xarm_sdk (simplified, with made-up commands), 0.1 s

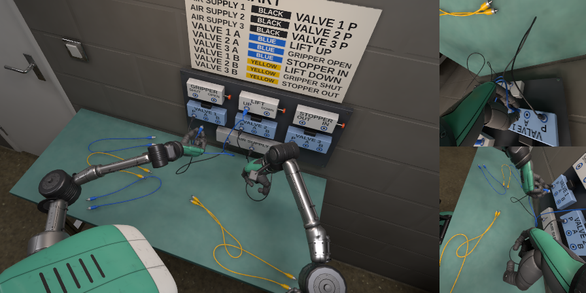R 529 -206 221, -24 -22 -95, 45 84 -30, 13, tips 18 27 106, 17 66 108, 7 44 74, -10 40 66, -21 39 60. L 682 58 229, 100 0 0, 0 59 81, 4, tips 15 -38 124, 24 -56 126, 6 -58 126, -10 -43 56, -22 -42 51. Base. Camera 39 -258 1104, 56 20 -80, 33 -94 -1
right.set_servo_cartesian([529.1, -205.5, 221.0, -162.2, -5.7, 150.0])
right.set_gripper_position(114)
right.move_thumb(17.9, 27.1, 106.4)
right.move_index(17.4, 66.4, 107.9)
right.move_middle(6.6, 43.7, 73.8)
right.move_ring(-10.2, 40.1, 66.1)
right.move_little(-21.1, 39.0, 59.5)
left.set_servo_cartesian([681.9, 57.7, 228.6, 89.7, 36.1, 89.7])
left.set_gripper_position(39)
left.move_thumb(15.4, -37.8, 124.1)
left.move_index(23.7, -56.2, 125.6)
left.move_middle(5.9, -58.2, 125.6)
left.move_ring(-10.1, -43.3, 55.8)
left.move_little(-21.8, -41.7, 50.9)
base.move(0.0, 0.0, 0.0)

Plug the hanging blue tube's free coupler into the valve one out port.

right.set_servo_cartesian([528.9, -205.0, 221.4, -162.1, -5.9, 150.0])
right.set_gripper_position(118)
right.move_index(17.4, 65.5, 107.7)
right.move_middle(6.6, 43.7, 73.9)
right.move_ring(-10.2, 40.1, 66.0)
right.move_little(-20.7, 39.1, 59.7)
left.set_servo_cartesian([687.0, 57.2, 227.9, 89.6, 36.1, 89.4])
left.set_gripper_position(0)
left.move_thumb(15.9, -46.8, 121.0)
left.move_index(22.7, -50.5, 123.3)
left.move_middle(5.8, -51.7, 122.6)
left.move_ring(-10.2, -43.6, 55.6)
left.move_little(-21.3, -41.5, 51.3)
base.move(0.2, 0.0, 0.0)
